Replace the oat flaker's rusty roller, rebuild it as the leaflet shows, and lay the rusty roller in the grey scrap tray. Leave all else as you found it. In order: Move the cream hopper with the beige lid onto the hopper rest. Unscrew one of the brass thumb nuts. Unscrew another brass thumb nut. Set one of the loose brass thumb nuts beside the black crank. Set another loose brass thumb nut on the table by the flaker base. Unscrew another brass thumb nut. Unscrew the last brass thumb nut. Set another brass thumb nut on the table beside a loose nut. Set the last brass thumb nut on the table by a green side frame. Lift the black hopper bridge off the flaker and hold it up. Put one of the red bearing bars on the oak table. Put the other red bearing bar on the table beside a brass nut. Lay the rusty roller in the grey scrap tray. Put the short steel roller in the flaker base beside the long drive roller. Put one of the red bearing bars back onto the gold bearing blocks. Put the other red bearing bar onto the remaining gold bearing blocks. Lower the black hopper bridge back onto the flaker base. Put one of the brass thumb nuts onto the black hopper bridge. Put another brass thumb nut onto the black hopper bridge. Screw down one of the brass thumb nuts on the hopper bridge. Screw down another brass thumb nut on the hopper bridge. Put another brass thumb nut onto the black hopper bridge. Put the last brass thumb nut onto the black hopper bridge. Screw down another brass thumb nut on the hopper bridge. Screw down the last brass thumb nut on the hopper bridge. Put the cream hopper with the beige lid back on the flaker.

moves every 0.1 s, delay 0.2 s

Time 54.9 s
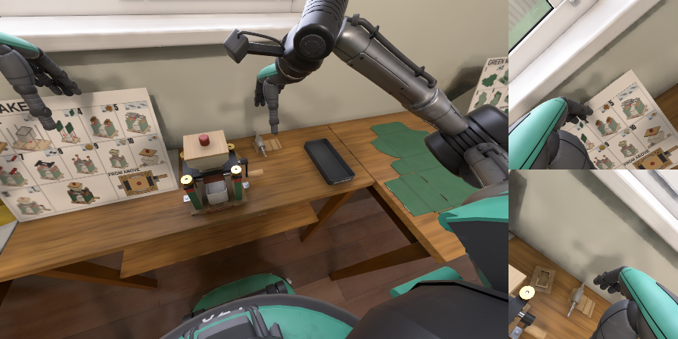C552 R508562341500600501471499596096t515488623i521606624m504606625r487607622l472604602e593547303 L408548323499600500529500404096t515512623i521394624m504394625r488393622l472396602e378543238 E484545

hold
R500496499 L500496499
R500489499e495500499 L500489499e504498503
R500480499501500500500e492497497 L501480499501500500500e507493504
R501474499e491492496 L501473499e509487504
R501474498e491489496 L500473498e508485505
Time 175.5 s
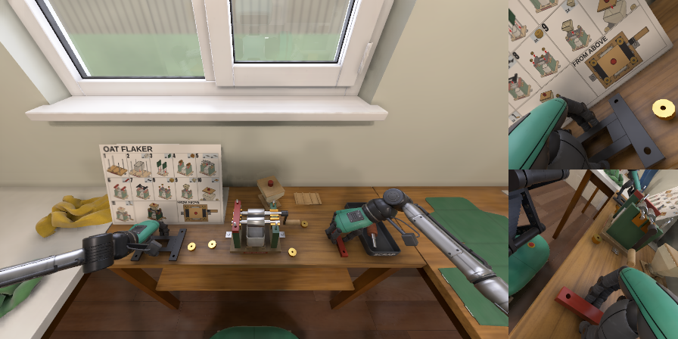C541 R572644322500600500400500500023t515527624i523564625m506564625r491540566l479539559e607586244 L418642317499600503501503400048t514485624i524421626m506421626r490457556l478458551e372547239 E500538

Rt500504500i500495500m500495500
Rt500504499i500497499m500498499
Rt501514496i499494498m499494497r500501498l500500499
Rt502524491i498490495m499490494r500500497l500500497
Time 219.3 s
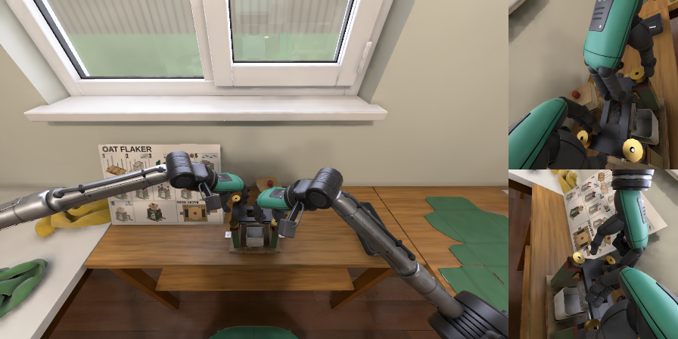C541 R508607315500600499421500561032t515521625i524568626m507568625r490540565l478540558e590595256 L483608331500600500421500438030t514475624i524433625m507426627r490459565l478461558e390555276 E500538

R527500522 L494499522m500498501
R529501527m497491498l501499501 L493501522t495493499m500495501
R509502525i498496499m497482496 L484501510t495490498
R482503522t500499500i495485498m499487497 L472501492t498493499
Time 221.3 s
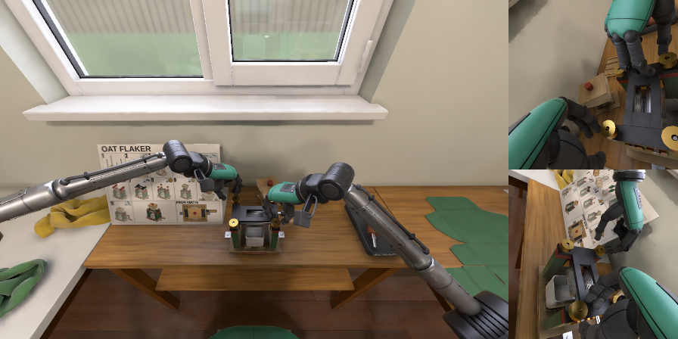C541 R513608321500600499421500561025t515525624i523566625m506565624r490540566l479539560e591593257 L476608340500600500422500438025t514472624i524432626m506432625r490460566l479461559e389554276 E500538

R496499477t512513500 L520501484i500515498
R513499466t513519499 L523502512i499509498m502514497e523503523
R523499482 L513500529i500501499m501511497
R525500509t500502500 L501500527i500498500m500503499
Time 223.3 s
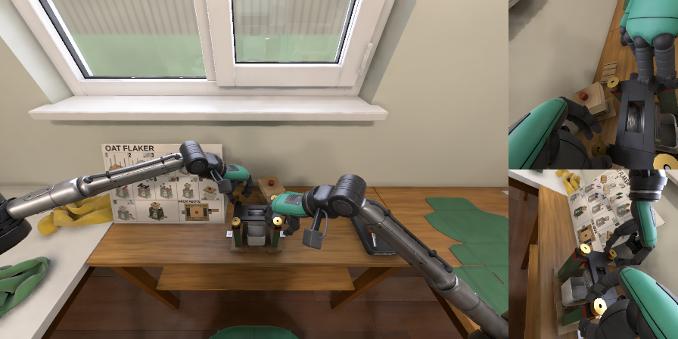C541 R519607315499600500420499560036t516527624i526575626m509581628r490540566l479539560e601590252 L485608343500600500422500438032t517480625i524433625m506434625r490460566l479461559e398556283 E500538

R469500507i498487498m499498499 L479500477t500499500
R473498492i499497500m500501500 L499499470
R479499487i500501500m501503501 L513499468
R481499487t507505500 L518501465t501501500i501509499e499500498
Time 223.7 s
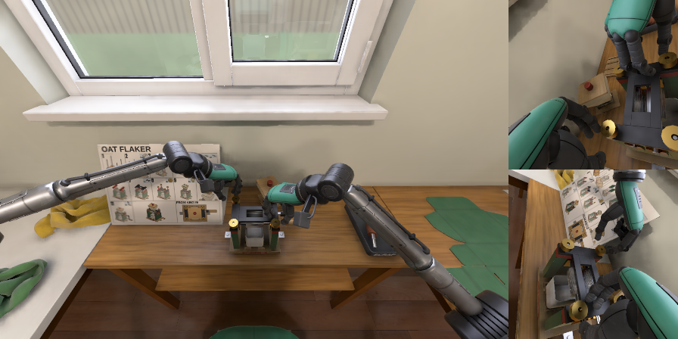C541 R513608321500600499421500561025t515525625i524567625m506565625r490540566l479539560e592592257 L476608340500600500422500438025t514473624i524432625m507433625r490460566l479461559e389555275 E500538

R496499477t511513499e501504489 L521501484i500516498e509501509
R514499466t513519499 L524502512i499510498m501514497e523504523
R524500482t506513498 L513500529i500501500m500511498
R525499510t500501500 L501500526m500503499
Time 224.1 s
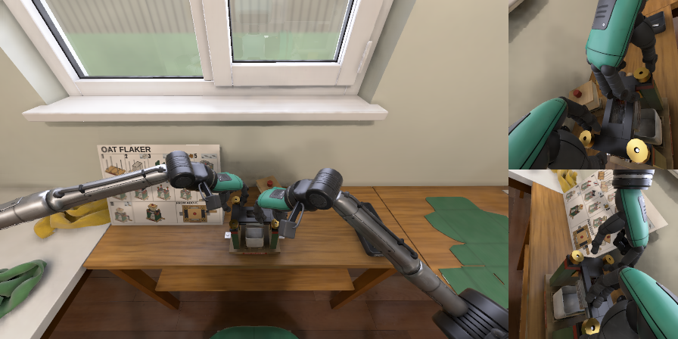C541 R508608315500600499421500561035t512518625i524568625m507568625r490540566l479539560e590594256 L483608332500600500422500438030t515474624i523432625m507425627r490460566l479461559e390555276 E500538

R526501524t497497501 L494501523i500497501m500499501
R530501529m497494498 L494500523t495495499
R514502523m495484496 L488500514t494491499
R491503517i495486499m498486496 L480500498m500499500
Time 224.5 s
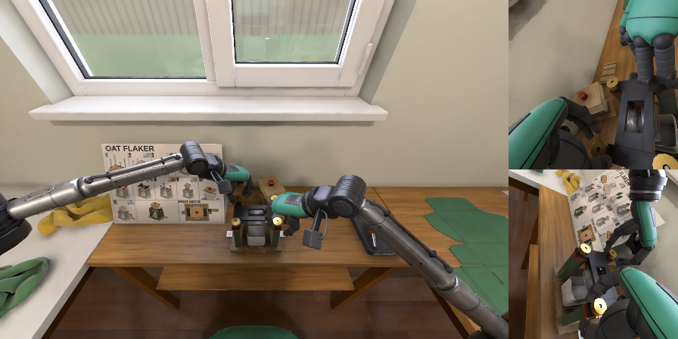C541 R518608314499600500420499560033t517528624i525570626m510582628r490540566l479539560e600591252 L486608342500600500422500438032t519481625i523433625m506434625r490460566l479461559e397556283 E500538

R475501503i497486498m500498500 L486500482t500499500
R474498492i499494499m501502501 L501499472
R477499490i501500500 L509499466
R478500493i501503500 L509501465t501501500
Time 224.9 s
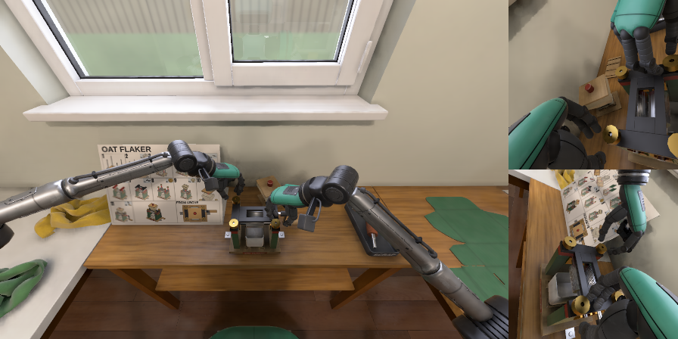C541 R515609319500600499421500561025t515526625i523567625m506565624r490540566l479539560e594592255 L479608342500600500422500438025t513473624i523432626m506432626r490460566l479461559e391555277 E500538

R490499487t504507499 L510502484i500507498
R505499478t503511498 L511502511i500502499m501513497e513500514
R518500489 L507500526m500511497
R525500510t500501500 L499499526m500507498
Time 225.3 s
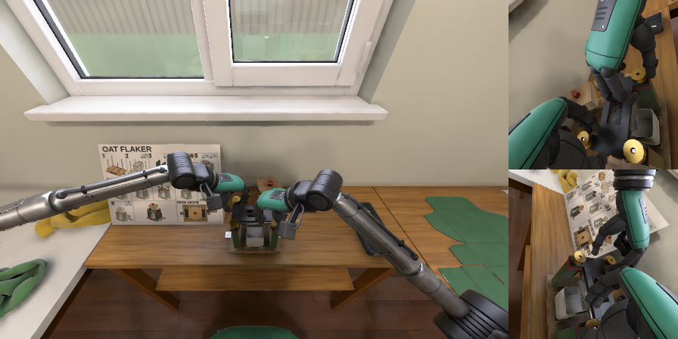C541 R508608315500600500421500561031t515522625i524567625m507568625r490540566l479539560e591594257 L483608331500600501422500438030t515474624i523432625m506425627r490460566l479461559e390556276 E500538

R529500520 L497500523m500501499
R532500519t499498501 L499500523m500497501
R519501517t499499500i499495500m499493498 L494499514t499496499
R499501517i497487499m499498499 L485499500
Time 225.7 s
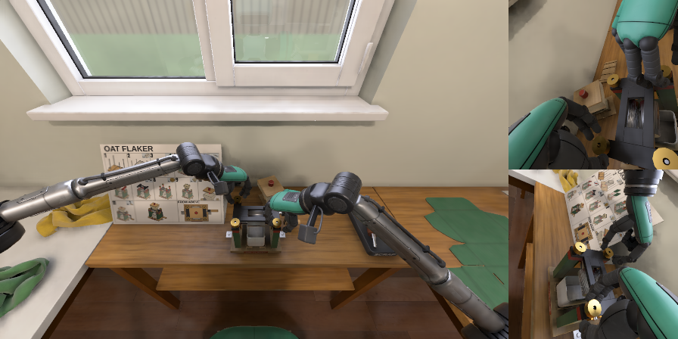C541 R517608316499600500420499561031t516527624i525573626m507573627r490540566l479539560e598591253 L484608342500600500422500438028t516478625i524433625m507436624r490460566l479461559e395556281 E500538

R489500511i498490499 L484499494t500499500
R491499505i500498500m500501501 L491500496
Ri501501500
hold
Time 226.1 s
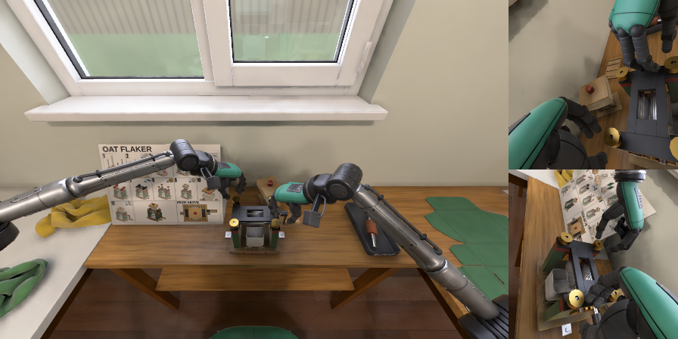C541 R519608322500600499421500561026t515526624i523566625m506567625r490540566l479539560e596590256 L479608344500600500422500438026t515474624i524433625m507433625r490460566l479461559e392555279 E500538

hold
Ri500501500
R500500499
R501500499
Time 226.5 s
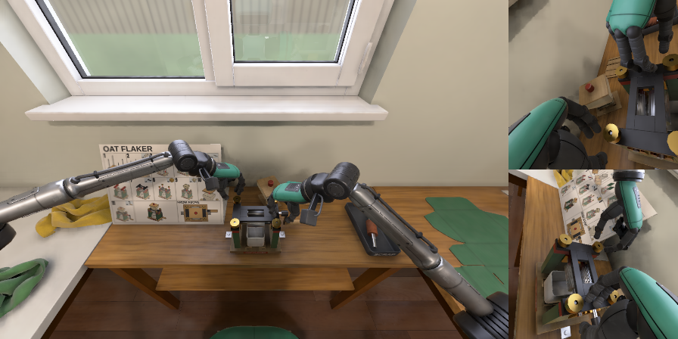C541 R518608323500600500421500561027t515526624i524567625m506568626r490540566l479539560e596590256 L479608344500600500422500438026t515474624i524433625m507433625r490460566l479461559e393555279 E500538

hold
hold
R494500496 L497500499
R488500492 L494500495
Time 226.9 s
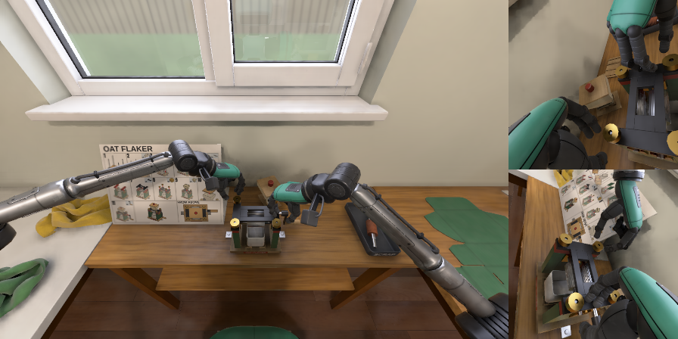C541 R519608322500600500421500561027t515526624i524568625m506568626r490540566l479539560e597590256 L479608344500600500422500438026t515474624i524433625m507433625r490460566l479461559e393555279 E500538

R484499489 L499500483
R482499488 L506499471
R480500490 L511500465
R480499491 L514501466i501510499
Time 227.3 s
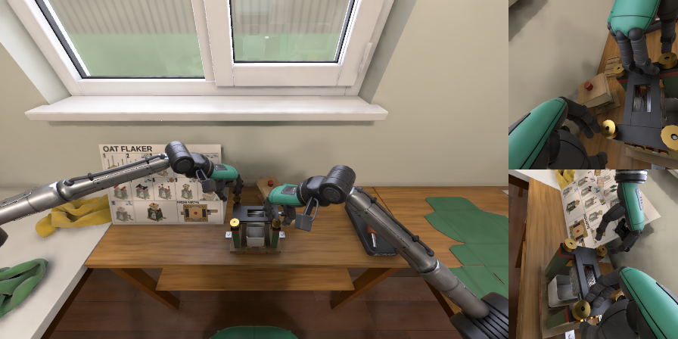C541 R514608319500600500421500561029t514524624i524568625m506568626r490540566l479539560e594592256 L478608340500600501422501438029t515474624i523428626m507433625r490460566l479461559e390555276 E500538

R491499482t507509500 L520502489i500514498e511502511
R505499475t510514499m500501500 L520501518i500505500m501514497e523502524
R518499492t505509499 L510499530i500500501m500509497
R525500514500500500500t500501500 L499500526i500498500m500502499
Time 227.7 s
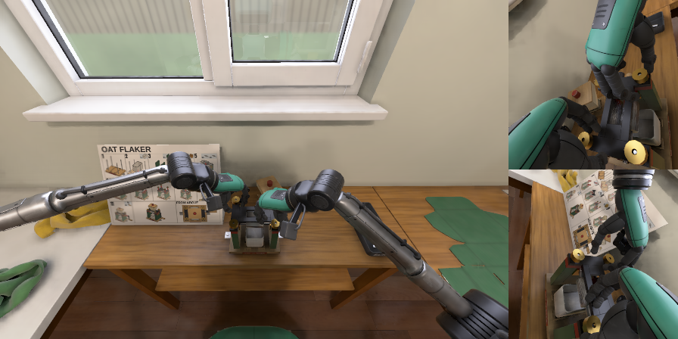C541 R508608315500600500421500561033t512519625i524568625m506568626r490540566l479539560e591593257 L484609332500600500422500438029t515474624i524433625m507427626r490460566l479461559e390556276 E500538

R530500521 L494500523t497498500m500498501
R530501518m499494498 L493501521t493493499i500499500
R510502516t499499500i497494499m500492498 L485500510t493488499
R488502513i495485498 L478500495t497491498
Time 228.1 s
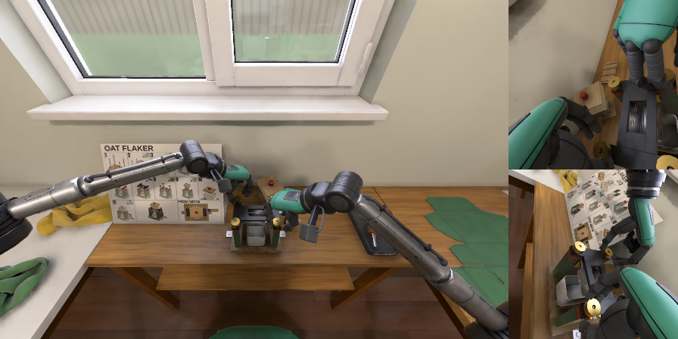C541 R517608316499600500420499560032t516527624i526573626m506574627r490540566l479539560e599590253 L486608343500600499422499438035t520484625i524433625m507434624r490460566l479461559e397556283 E500538

R476500500i497487498m500499500 L488500480t500498500
R476499491i499496499m500501500 L503499471t501501500
R477499490i500501500 L509499466
R480499491i501503501 L509500467t501502500i500505499
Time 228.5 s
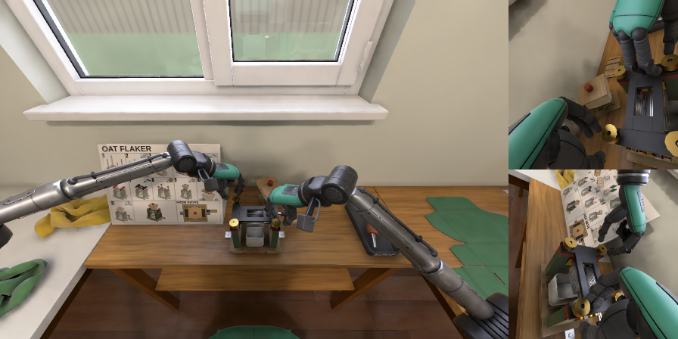C541 R515608319500600500421500561025t515526624i523566625m506567625r490540566l479539560e595591256 L479608341500600500422500438024t513472624i524432626m507432625r490460566l479461559e391555277 E500538

R491499483t509508500e497505492 L512502487i499508498m501506498
R505499475t514513500 L512502511i500502499m501514496
R517499490t510511499 L504499524m500509497
R525500512t501502500 L498499524m500504499
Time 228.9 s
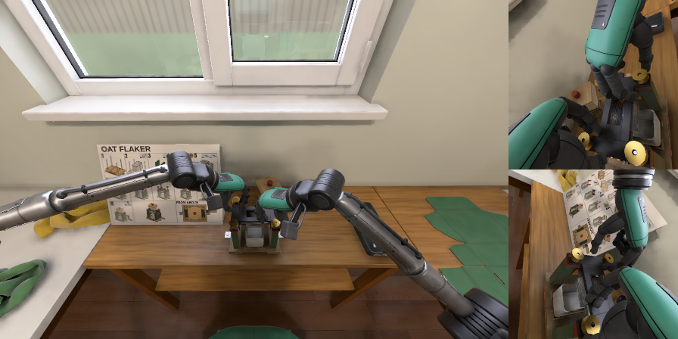C541 R509608315500600500421500561034t509519625i524567625m506568625r490540566l479539560e591593256 L483608332500600500422500438029t515474624i524432625m507427627r490460566l479461559e390556276 E500538

R530501521t498499500 L498500524m500499501e507496508
R531501519m499494499 L499500523m500497501
R510501514t498498500m499493499 L490500510t500497500
R485501508t499499500i497487498m500498500 L479499494
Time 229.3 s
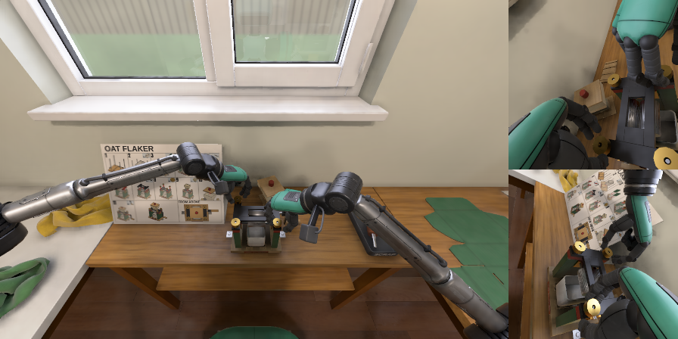C541 R519608317499600500420499560032t516527624i527578627m506570626r490540566l479539560e601589252 L484609343500600500422500438029t515477625i524433625m507434625r490460566l479461559e397556282 E500538

R473499498i498491498m500501500 L488499480
R475499491i499496499m500501500 L503500472
R478499492i500501500 L510500466
R480500492i501503501 L509501467
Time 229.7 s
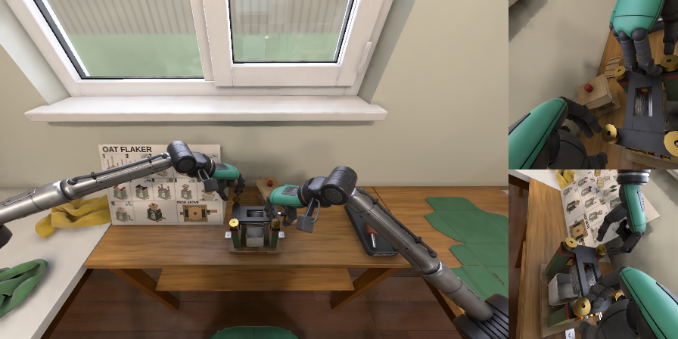C541 R515609319500600500421500561026t515526624i523566625m506567625r490540566l479539560e595591256 L479608341500600500422500438027t515474625i524433625m507432625r490460566l479461559e391555278 E500538

R492500482t509509500 L514502485i499509500m501504500
R506499474t513515499 L516502506i499506500m503512498
R518499490t510513499 L505499522i500501500m501511498
R524499512t501502500 L497499524i500499500m500504499
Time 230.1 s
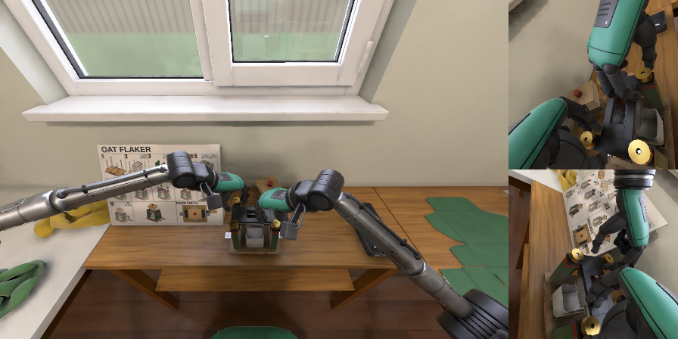C542 R509609315500600500421500561035t509518625i524567625m506568625r490540566l479539560e592593256 L483609332500600500422500438031t515474625i524432625m506425627r490460566l479461559e390556275 E500538

R530500521t498498501 L497500524m500499500e507496508
R531501519 L499500523i500499500
R510501514t498498500m500493498 L490500510
R485501508i497487498m500498500 L480499494
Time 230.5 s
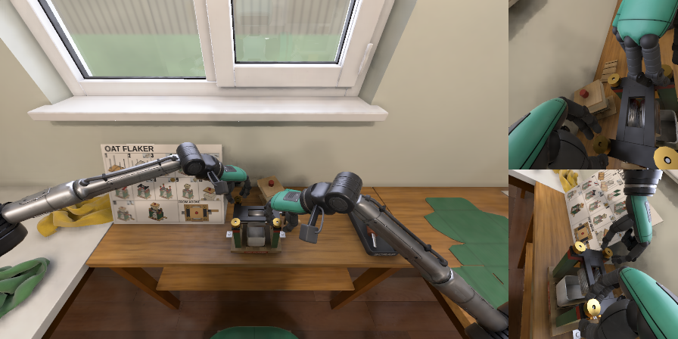C541 R518608316499600500420499560031t517528624i525574627m506573627r490540566l479539560e600590253 L484609342500600500422500438028t515477625i524433626m506434625r490460566l479461559e396556281 E500538

R474500498i499491498 L488499479
R475499491m500501500 L503500471
R478499491i500501500 L510500467
R480499492 L512501465i501506499
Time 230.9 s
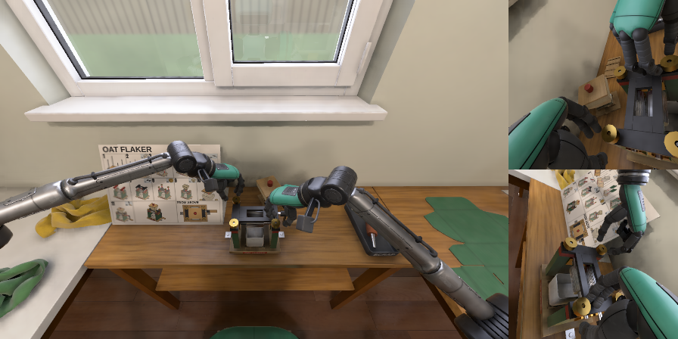C541 R514609319500600500421500561026t514525625i523565625m506567625r490540566l479539560e595592257 L479608340500600501422501438028t515474625i523430626m507432625r490460566l479461559e391555277 E500538

R492499482t509509500i500503501 L513501486i500509499
R505499474t513515499 L512501510i500504499m501512497
R518499491t508511499 L504499524i500501500m500509498
R525500513t501502500 L497500524i500499500e508496510
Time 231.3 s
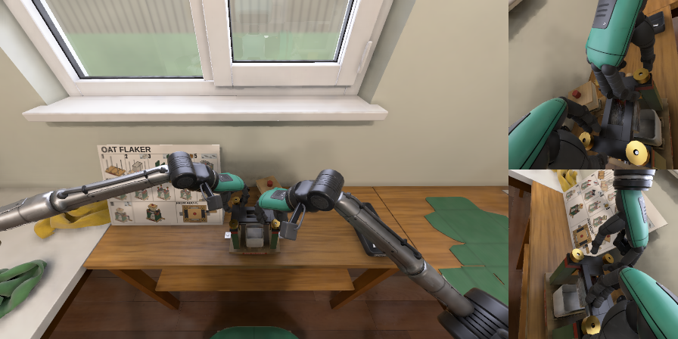C541 R508609315500600500421500561034t510519625i523567625m506568625r490540566l479539560e592593256 L483609332500600500422500438030t515474625i524432625m507427627r490460566l479461559e390556276 E500538

R530501522t498498500 L498500524m500499500
R531501519m499494499 L499500522
R510500514m499493499 L490499510
R484500507i498487498m500498500 L480499494
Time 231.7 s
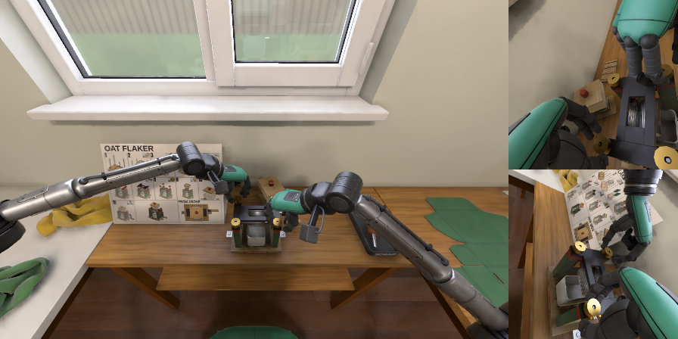C541 R518608316499600500420499560031t517527624i525574626m507573626r490540566l479539560e600589253 L484608342500600500422500438028t515477625i524433625m507435625r490460566l479461559e396556281 E500538

R473499498i499493498 L488499479
R475499491i500496499m500501500 L503500471
R479500492i500501500m500501500 L510500467
R480500492i501503501 L512501465i501506499
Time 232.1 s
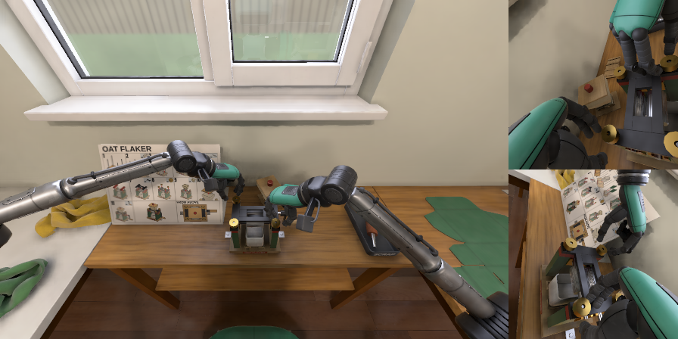C541 R514608319500600500421500561025t515526624i523566625m506567625r490540566l479539560e596590257 L479608341500600500422500438027t515474625i524432625m506432625r490460566l479461559e391555278 E500538

R492499482t509509500 L512501486i500509499m501505499
R505499474t513515500 L512501510m501512498
R517499491t509511500e516496483 L504499524i500501500m500509498
R524500513t501502500 L497500525i500499500
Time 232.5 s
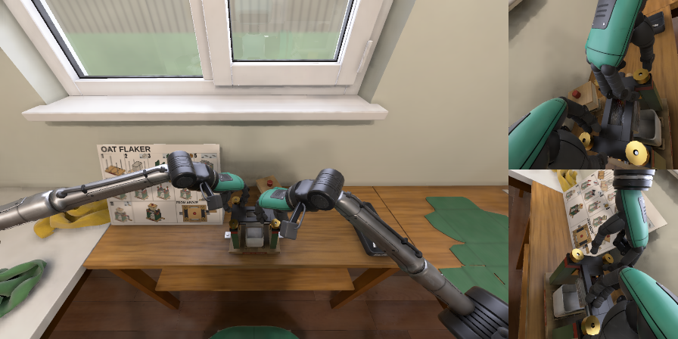C541 R508608315500600500420500561034t510519624i524567625m506568625r490540566l479539560e592592257 L483608332500600500422500438029t515474625i524432625m507427626r490460566l479461559e390556276 E500538

R530501521t498498500 L498501525m500500499
R533501519m499494499 L500500522m500497501
R516501518i498494499m500494498 L493499510
R495499516i497487498m500498499 L483498497e488493491
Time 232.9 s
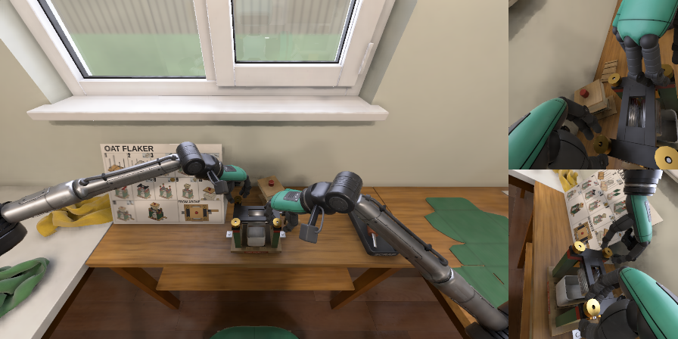C541 R519608317499600500420499560032t516527624i527578627m506570626r490540566l479539560e602589252 L484608343500600500422500438027t515476625i524433625m506435624r490460566l479461559e397557282 E500538

R488492510i499495499m500501500 L485493494
R493486504i500499500m500501500 L492487498
R498484500i500501500 L498484500
R501484500 L501484500
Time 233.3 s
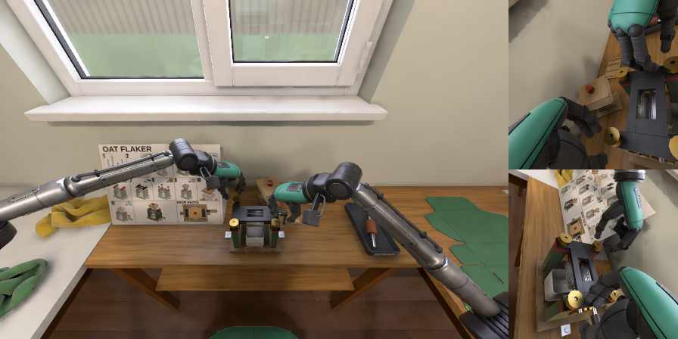C541 R519607323500600500421500561026t515526624i524567625m506567625r490540566l479539560e597589257 L479607344500600500422500438027t515474625i524432625m506432625r490460566l479461559e392555279 E500538

R501490500i500501500 L501490500
hold
hold
hold
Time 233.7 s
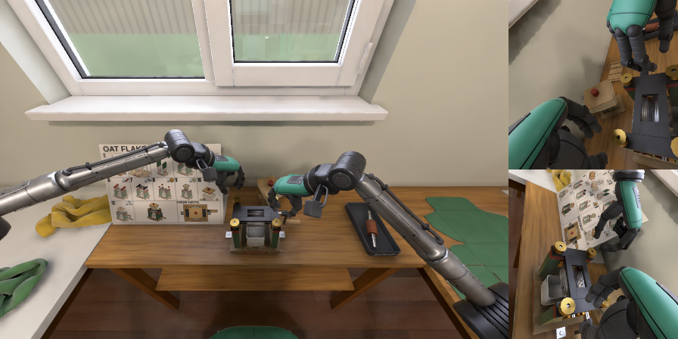C541 R518601323500600500421500561027t515526624i524567625m506568625r490540566l479539560e597588260 L479601344500600500422500438027t515474625i524432625m506432625r490460566l479461559e392553279 E500538

hold
R509497499 L506499503500501501500t500502500i500498500m500498500
R519494498 L513499507501502501500t500508500i500492500m500492500
R534490496 L524499515501505502500t500513500i500487500m500487500
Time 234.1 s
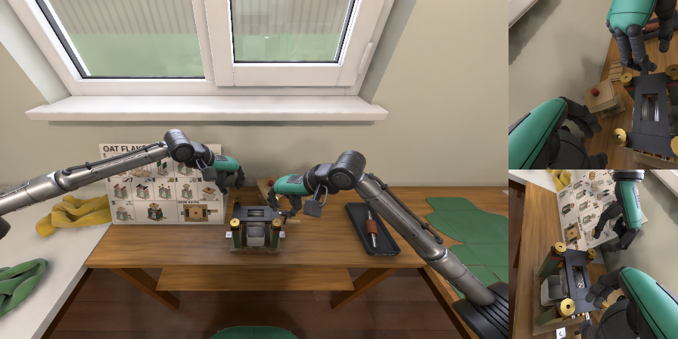C541 R518601323500600500421500561027t515526624i524568625m506568625r490540566l479539560e597588260 L479601344500600500422500438027t515474625i524432625m506432625r490460566l479461559e392553279 E500538

R546486494 L534500521501507503500t500516500i500483500m500484500
R552484494 L541502525502509504500t500518500i500483500m500483500
R551485494e526480472 L543503527503509504500t500518500i500482500m500482500
R539488495 L543506528503509504500t500518499i499484500m500482500
